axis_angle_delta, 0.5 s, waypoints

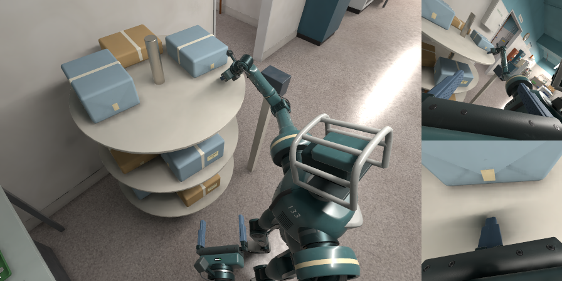R 304 -723 416, 45 -45 -77, -69 -72 2, 0. L 359 107 555, -6 -100 -7, -91 3 40, 110. Camera 398 337 1266, -2 -60 -80, -100 2 0

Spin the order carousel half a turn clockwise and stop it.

right position: 1.8 12.6 -1.4; rotation: 0.55 0.36 -0.75 6.0
left position: 0.1 0.0 0.0; rotation: 0.13 0.85 0.51 0.1
